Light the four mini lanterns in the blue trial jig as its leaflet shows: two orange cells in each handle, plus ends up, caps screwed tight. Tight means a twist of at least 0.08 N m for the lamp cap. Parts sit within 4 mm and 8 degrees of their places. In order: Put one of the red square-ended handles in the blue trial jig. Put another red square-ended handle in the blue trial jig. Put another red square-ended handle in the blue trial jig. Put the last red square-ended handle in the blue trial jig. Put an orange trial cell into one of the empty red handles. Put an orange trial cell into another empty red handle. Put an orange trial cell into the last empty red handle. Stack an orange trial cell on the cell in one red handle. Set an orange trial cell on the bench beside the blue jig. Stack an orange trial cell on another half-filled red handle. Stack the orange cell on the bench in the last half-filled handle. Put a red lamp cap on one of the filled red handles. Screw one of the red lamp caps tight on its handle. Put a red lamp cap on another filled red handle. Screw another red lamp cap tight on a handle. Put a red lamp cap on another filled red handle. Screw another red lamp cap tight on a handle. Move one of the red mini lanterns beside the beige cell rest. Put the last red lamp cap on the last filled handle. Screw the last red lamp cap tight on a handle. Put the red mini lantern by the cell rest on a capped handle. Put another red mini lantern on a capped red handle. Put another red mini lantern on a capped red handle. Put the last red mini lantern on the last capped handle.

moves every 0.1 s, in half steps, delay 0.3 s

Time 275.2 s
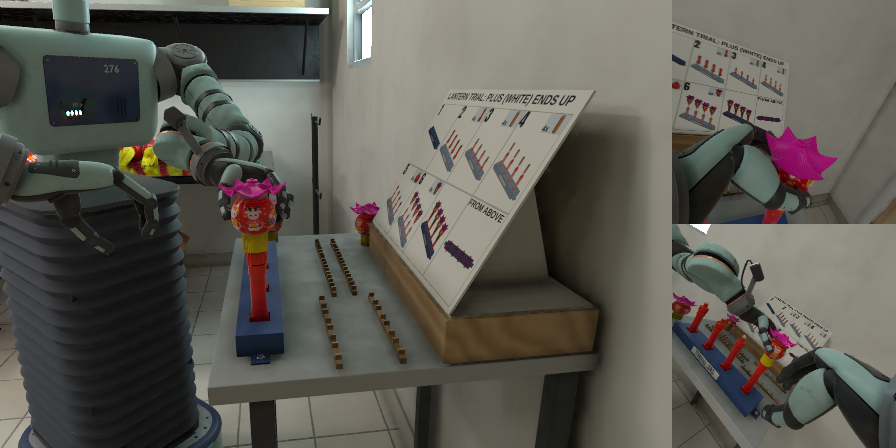C516 R443540370526589537586461534030t513518605i518560605m504561605e358484383 L474539394517547414402500481051t513493605i518430606m503430605e450530501

Lt500502500i500497500m500497500
Lt500506500i500494500m500493500
Lt500509500i500490500m500489500
hold
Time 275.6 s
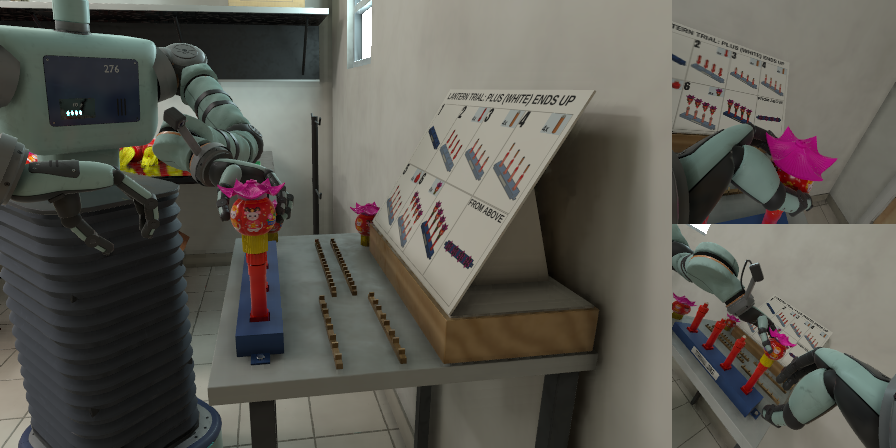C516 R443540370526589537586461534030t513518605i518560605m504561605e358484383 L474540394517547414402500481056t512496605i518427606m503428605e449530501

hold
L500496506
L499490514
L497484527
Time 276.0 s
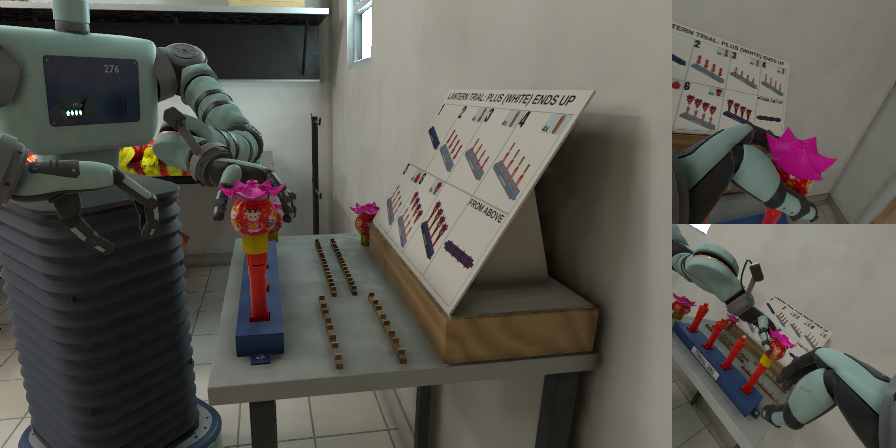C516 R443540370526589537586461534030t513518605i518560605m504561605e358484383 L474540394517547414402500481074t512504605i518418606m503418605e449530501

L491472548
L489460570496498498500t500498500i500502500m500503500
L492460592480496499500i500501500m500501500e538528571
L494466609465494496500t500494501i500503501m500502500e529544591
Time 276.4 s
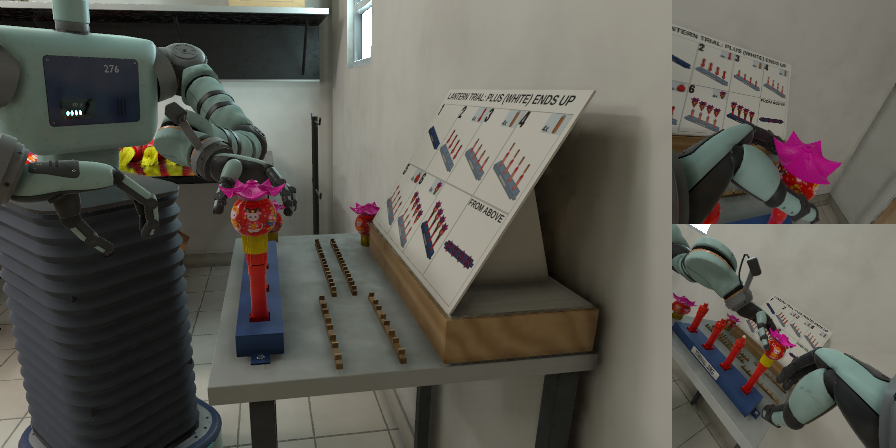C516 R443540369526589537586461534030t513518605i518560605m504561605e358484383 L473537398517547414402500481075t512505605i518417606m503417605e451531503

L496476617457492493500t500498500i500502500m500502500
L496486620452494491500t500498500
L493500620454496487500t500501499i500499499
L490512623459498483500
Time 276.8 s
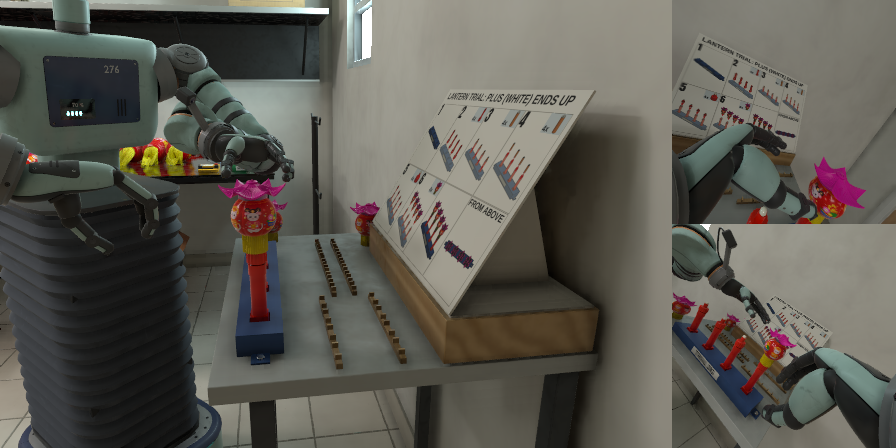C516 R443540370526589537586461534030t513518605i518560605m504561605e358484383 L471529419521530407403499477070t512501605i518419606m503419605e458537519

L489522624469502482500t500495500i500502500m500503500
L487528625476504481500t501500500i500501500m501500500e488504638
L486534624484506482500t500501500e489484637
L486538621491508484500m500499500
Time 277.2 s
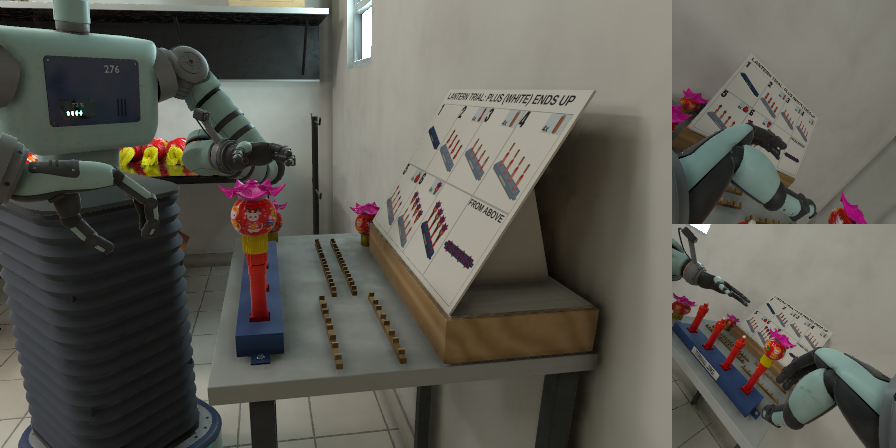C516 R443540370526589537586461534030t513518605i518560605m504561605e358484383 L470530446524498403403501476069t512501604i518419605m503420605e455550546

L486540618498510486500
L485544617506512489500
L486550615513512497500
L485558611518510503500
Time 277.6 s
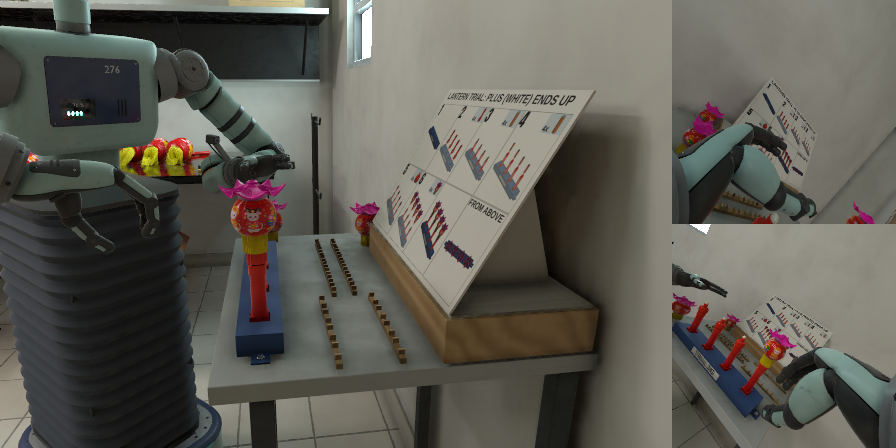C516 R443539370526589537586461534030t513518605i518560605m504561605e358484383 L466539476517487402402513482068t513501605i518421605m503421605e451544584

L486568602528504510500
L486574594531498518500
L488572574531492521500
L492568552528486520500
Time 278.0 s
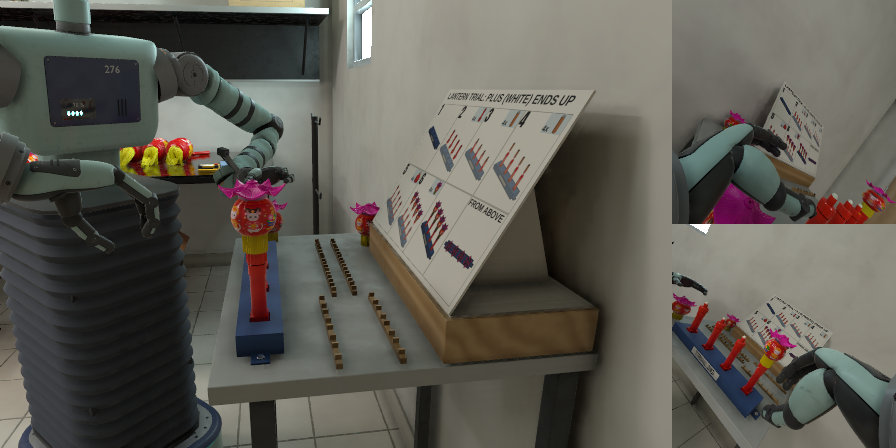C516 R443539370526589537586461534030t513518605i518560605m504561605e358484383 L463550497510499400401514490068t513501605i518421605m503421605e449530601

L496550520517488514500
L499528496508494506500
L499512493
hold
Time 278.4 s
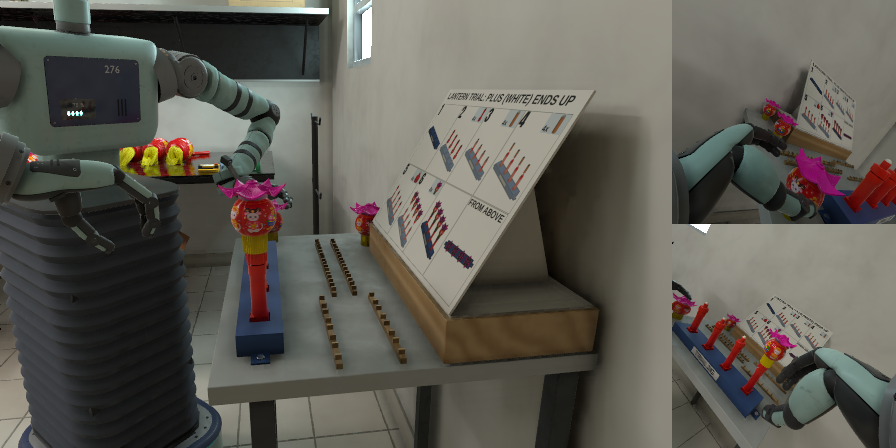C516 R443539370526589537586461534030t513518605i518560605m504561605e358484383 L461566512515522404401501485068t513501605i518421605m503421605e446520610

hold
L498496501500498500500
hold
L500496500500500500500
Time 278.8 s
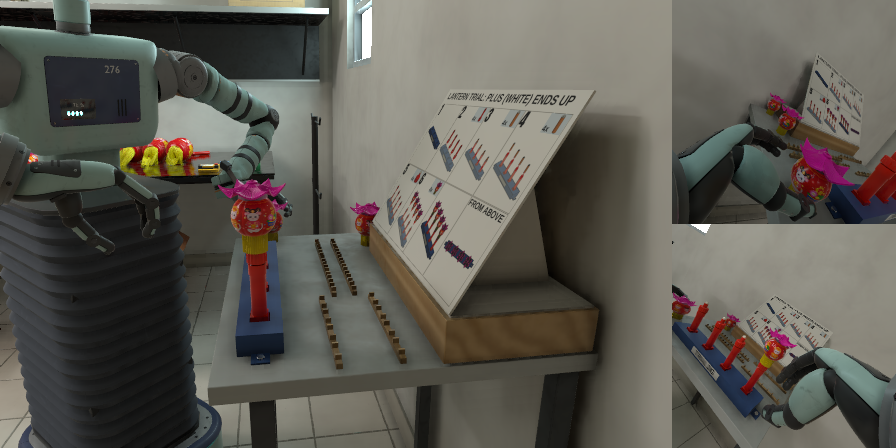C516 R443540370526589537586461534030t513518605i518560605m504561605e358484383 L461569510516524404401500484068t513501605i518421605m503421605e445524609

hold
L499498498
L501500489
L503502476e511518480
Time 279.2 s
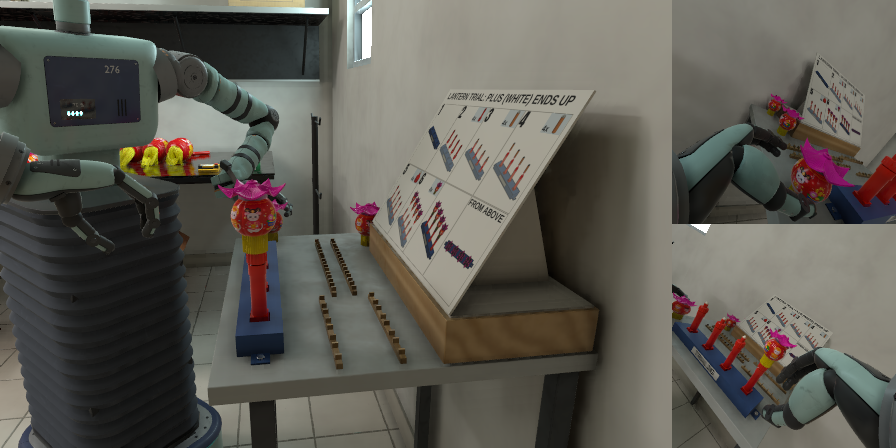C516 R443539370526589537586461534030t513518605i518560605m504561605e358484383 L461569510517525404401500483068t513501605i518421605m503421605e445524608

L504504468500502500500e513522475
L505504466
L503504470
L502502475t500497500i500502500m500503500
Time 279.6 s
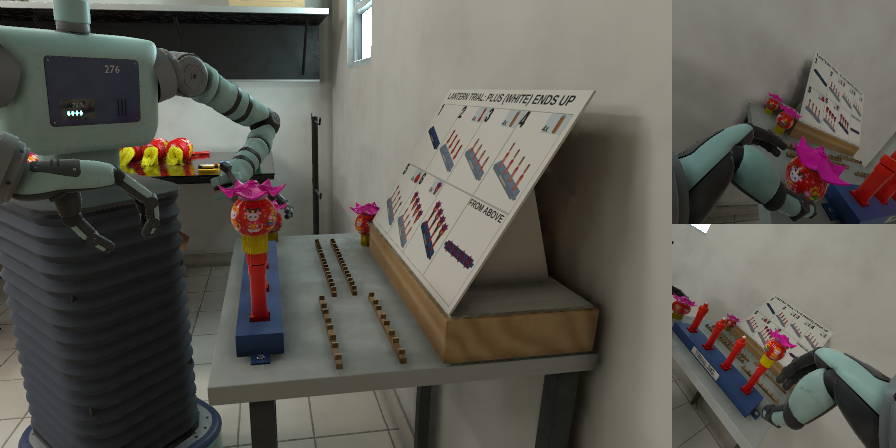C516 R443539370526589537586461534030t513518605i518560605m504561605e358484383 L462570506516524404401500483068t513501605i518421605m503421605e446526606

L501502483t500492500i500508500m500508500
L501500492t500497500i500501500m500501500
L500498497t500495500i500503500m500502500
Lt500499500i500502500m500502500
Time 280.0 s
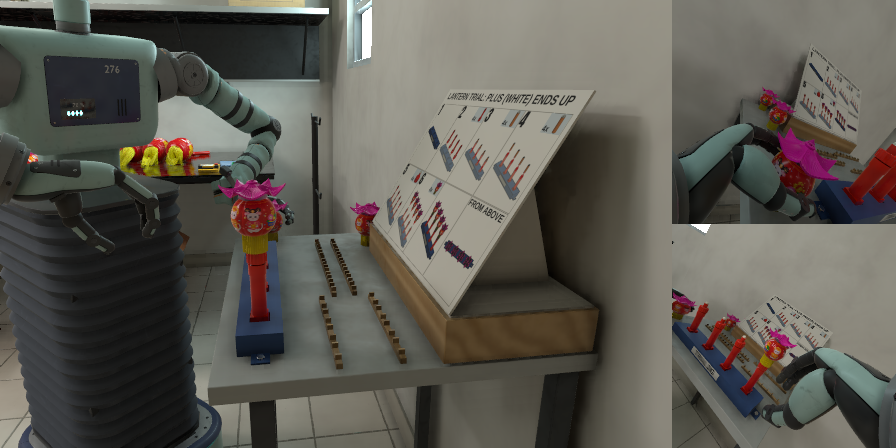C516 R443540370526589537586461534030t513518605i518560605m504561605e358484383 L463571500516524404401500484065t513500605i518422605m503422605e447531602

Lt500496500i500504500m500505500
Lt500496500i500505500m500505500
Lt500496500i500505500m500505500
Lt500498500i500501500m500501500
